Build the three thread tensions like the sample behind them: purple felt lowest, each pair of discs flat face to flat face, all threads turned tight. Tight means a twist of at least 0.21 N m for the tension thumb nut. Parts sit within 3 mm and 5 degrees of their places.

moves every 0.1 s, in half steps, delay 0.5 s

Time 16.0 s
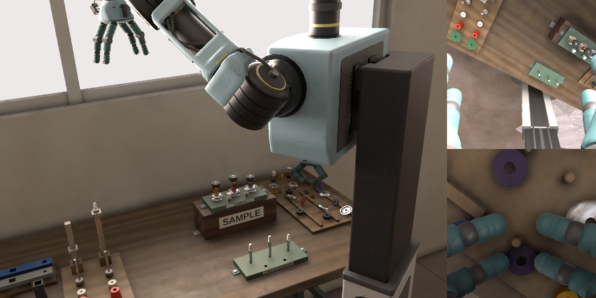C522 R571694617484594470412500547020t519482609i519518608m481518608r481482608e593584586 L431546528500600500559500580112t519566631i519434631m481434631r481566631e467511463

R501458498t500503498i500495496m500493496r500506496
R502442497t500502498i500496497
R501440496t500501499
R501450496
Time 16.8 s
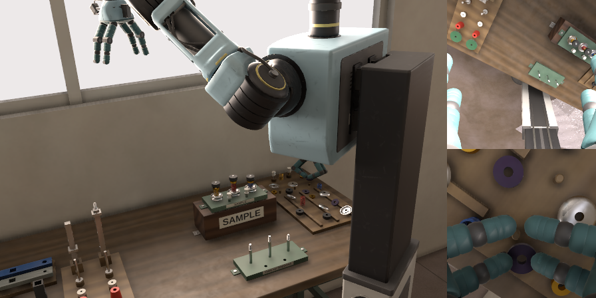C522 R571688618483594470413500549004t519489607i519510606m481515609r481485609e598579587 L431546528500600500559500580112t519566631i519434631m481434631r481566631e467511463

hold
hold
R498484492
R495470482
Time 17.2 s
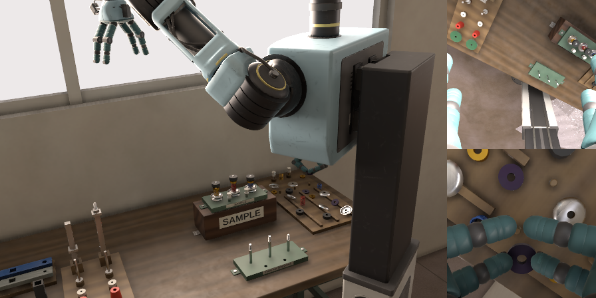C522 R571683617483594470413500549004t519489606i519509605m481515609r481485609e602574588 L431546528500600500559500580112t519566631i519434631m481434631r481566631e467511463

R485456454
R476450424500502500500
R465456393
R458462374500504500500
R453472364499504502500
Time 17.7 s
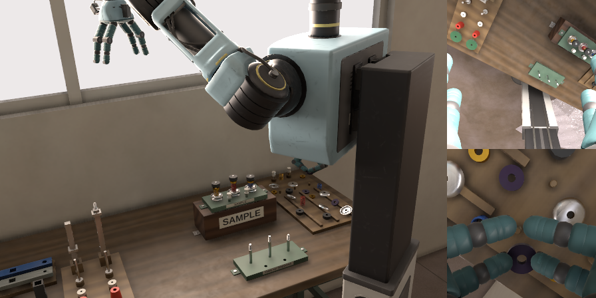C522 R571682617483594470413500549004t519489606i519509605m481515609r481485609e602573588 L431546528500600500559500580112t519566631i519434631m481434631r481566631e467511463

R452478358499504502500
R451486356499506502500
R450490354
R450492354499506502500
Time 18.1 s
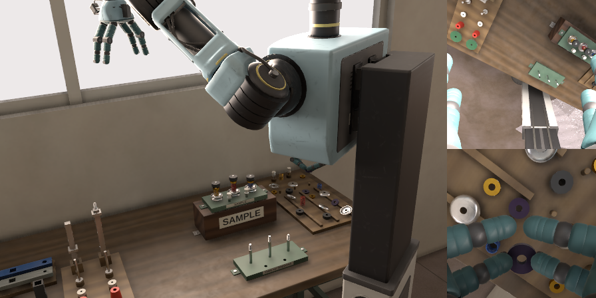C522 R567676606484594471413501550004t519489606i519509605m481515609r481485609e610566587 L431546528500600500559500580112t519566631i519434631m481434631r481566631e467511463

R450492354499506502500
R451492356499506502500
R451492356499506502500e463530512
R451494356499506502500
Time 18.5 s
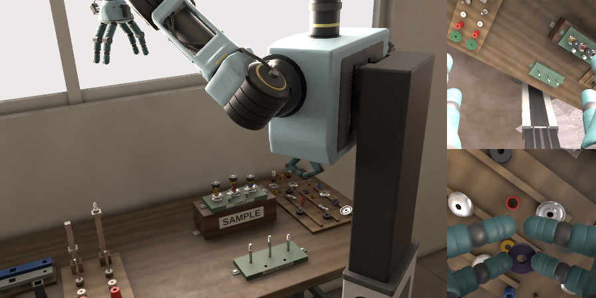C522 R559673585483594472415500552004t519489606i519509605m481515609r481485609e615562585 L431546528500600500559500580112t519566631i519434631m481434631r481566631e467511463

R450494357499506502500
R450496357501506503500
R450496357502508501500
R451498356
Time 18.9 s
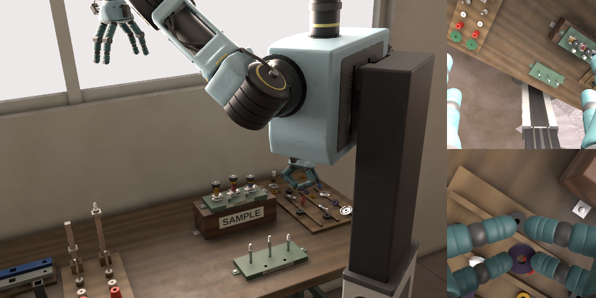C522 R552672563482594472416500555004t519489606i519509605m481515609r481485609e614564586 L431546528500600500559500580112t519566631i519434631m481434631r481566631e467511463

R452498358500506500500
R453500364499506502500e418590475
R457504376
R467508401
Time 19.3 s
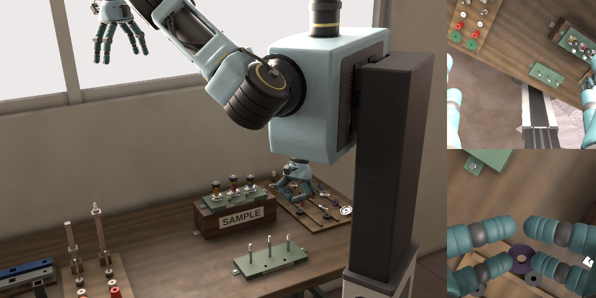C522 R544672541481594473418500557004t519489606i519509605m481515609r481485609e606571588 L431546528500600500559500580112t519566631i519434631m481434631r481566631e467511463

R478510431
R489508459
hold
hold
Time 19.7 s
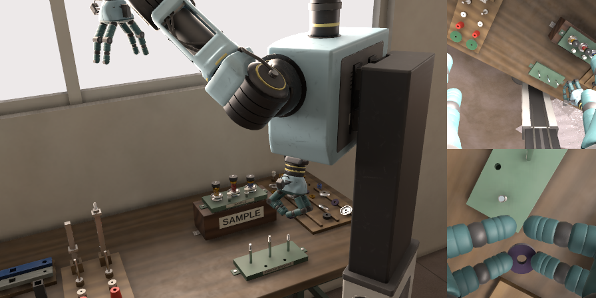C522 R537672520480594473419500559004t519489606i519509605m481515609r481485609e595585586 L431546528500600500559500580112t519566631i519434631m481434631r481566631e467511463

hold
hold
hold
hold
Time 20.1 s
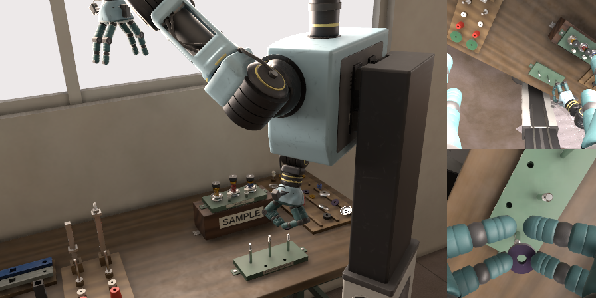C522 R533674509480594473420500560004t519489606i519509605m481515609r481485609e586594581 L431546528500600500559500580112t519566631i519434631m481434631r481566631e467511463

R501500498
R502502501
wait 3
R504506498
R506514494
R509520494
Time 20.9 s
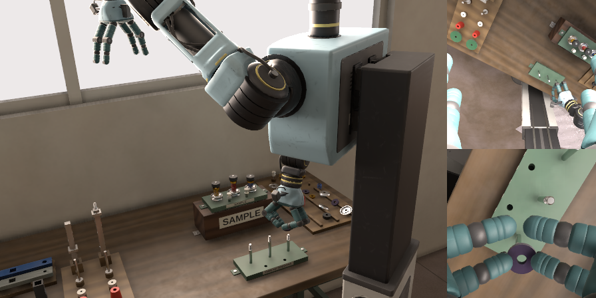C522 R533674509480594473420500560004t519489606i519509605m481515609r481485609e586595581 L431546528500600500559500580112t519566631i519434631m481434631r481566631e467511463

R509520494
R507514497
R504508498
R503510499
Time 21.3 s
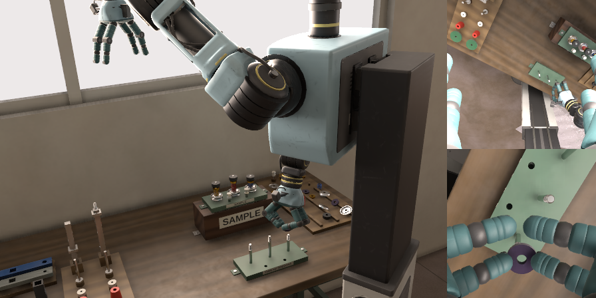C522 R533674509480594473420500560004t519489606i519509605m481515609r481485609e586594581 L431546528500600500559500580112t519566631i519434631m481434631r481566631e467511463

R501516498
R501530498
R501544498
R501558498
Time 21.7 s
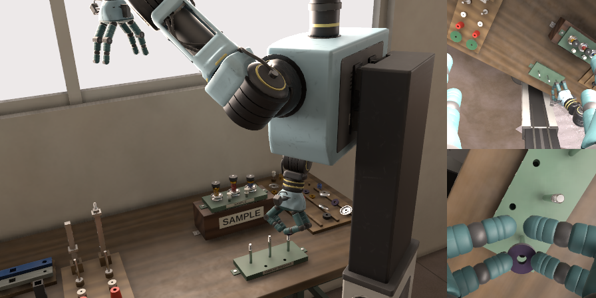C522 R534677508480594473420500560004t519489606i519509605m481515609r481485609e587596580 L431546528500600500559500580112t519566631i519434631m481434631r481566631e467511463

R501564498e485520483
R503560499
R501550498m500494496
R501530498t500497501i500503501m500497497r500504497
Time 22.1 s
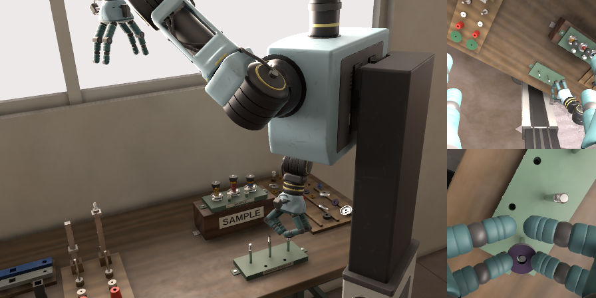C522 R534680508480594473420500560004t519489606i519509605m481515609r481485609e586596579 L431546528500600500559500580112t519566631i519434631m481434631r481566631e467511463

Rt500493502i500508503m500502499r500498499
Rt500490503i500512504m500506500r500494500
Rt500492502i500510503
Rm500505501
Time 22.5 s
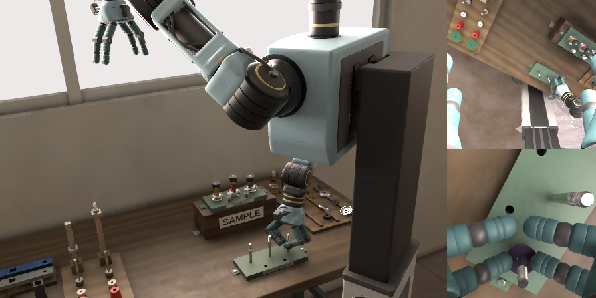C522 R534690508480594473420500560004t519489606i519509605m481515609r481484609e585600576 L431546528500600500559500580112t519566631i519434631m481434631r481566631e467511463

hold
R501500498
hold
hold
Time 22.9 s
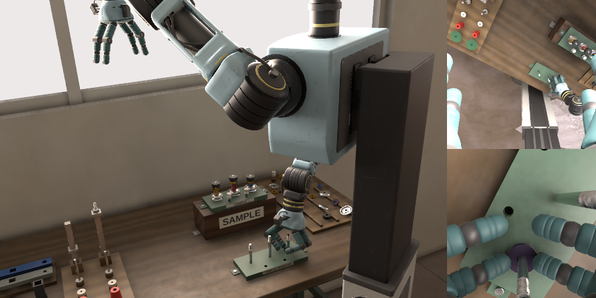C522 R534693508480594473420500560019t519481609i519517608m481518608r481482609e584601575 L431546528500600500559500580112t519566631i519434631m481434631r481566631e467511463

R501484498
R502466501
R508444510
R515432524
R533436555500502500500
R549446585500504500500e565416550
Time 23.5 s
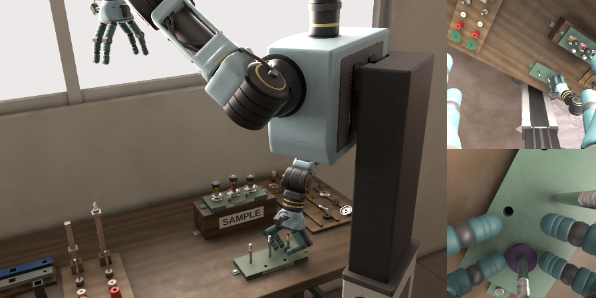C522 R534693508480594473420500560026t519478609i519521609m481522609r481479609e584601575 L431546528500600500559500580112t519566631i519434631m481434631r481566631e467511463

R561462612
R565476627500506500500
R565488634500506500500
R561494636500508500500
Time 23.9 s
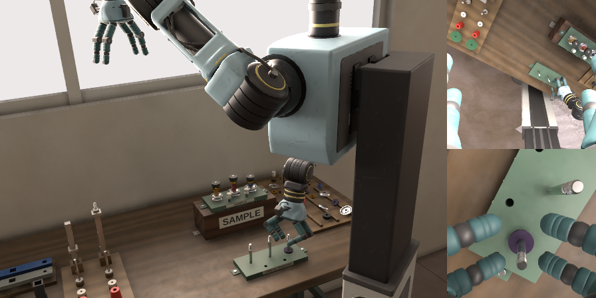C522 R535685510480594473420500560026t519478609i519521609m481522609r481479609e586598578 L431546528500600500559500580112t519566631i519434631m481434631r481566631e467511463

R557498638500508500500
R552500639500508500500
R547502643500508500500
R541502645502508501500
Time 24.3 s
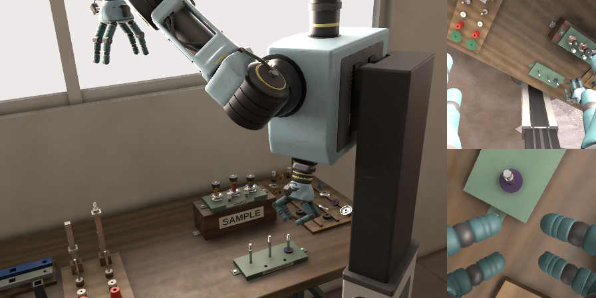C522 R544679527479594474421500562026t519478609i519521609m481522609r481479609e598584585 L431546528500600500559500580112t519566631i519434631m481434631r481566631e467511463

R536504646502508501500
R530504647502508501500
R526504646
R523504647500506500500
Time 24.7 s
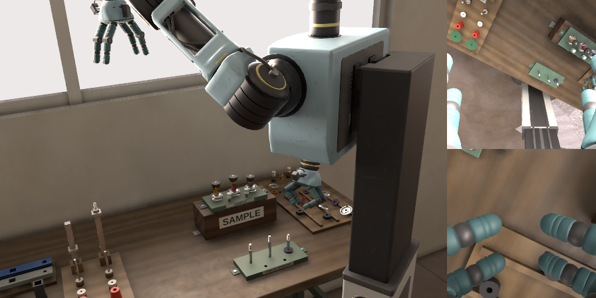C522 R553679549478594474424500565026t519478609i519521609m481522609r481479609e609571587 L431546528500600500559500580112t519566631i519434631m481434631r481566631e467511463

R519508639500506500500
R514510629
R509514599
R505514568502502501500
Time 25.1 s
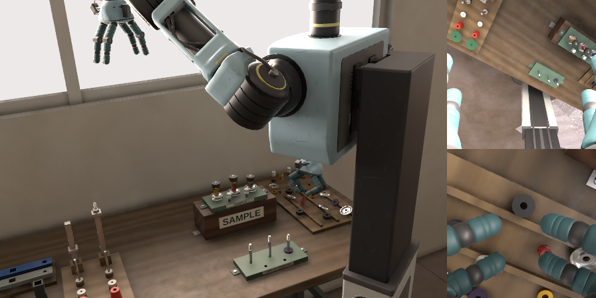C522 R559680572477594475426500568026t519478609i519521609m481522609r481479609e614564586 L431546528500600500559500580112t519566631i519434631m481434631r481566631e467511463

R503510535
hold
R501502503
hold
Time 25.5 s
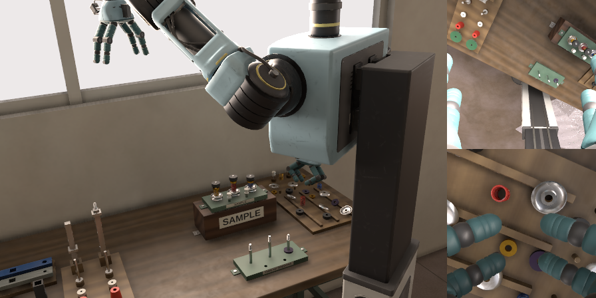C522 R562681594477594475428501570026t519478609i519521609m481522609r481479609e612565586 L431546528500600500559500580112t519566631i519434631m481434631r481566631e467511463

hold
hold
hold
hold
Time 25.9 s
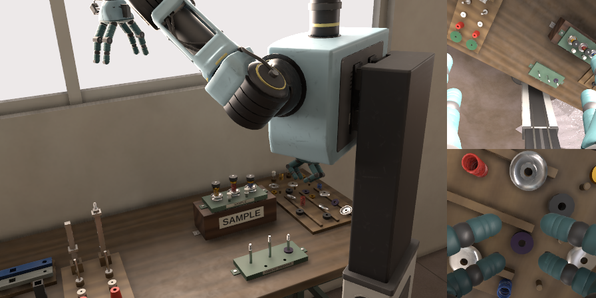C522 R562683600476594475429500570026t519478609i519521609m481522609r481479609e609568587 L431546528500600500559500580112t519566631i519434631m481434631r481566631e467511463

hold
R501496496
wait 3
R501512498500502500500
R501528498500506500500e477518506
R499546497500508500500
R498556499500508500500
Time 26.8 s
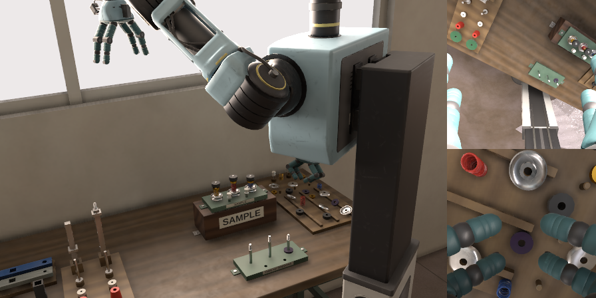C522 R562683600476594476429500570026t519478609i519521609m481522609r481479609e609568587 L431546528500600500559500580112t519566631i519434631m481434631r481566631e467511463

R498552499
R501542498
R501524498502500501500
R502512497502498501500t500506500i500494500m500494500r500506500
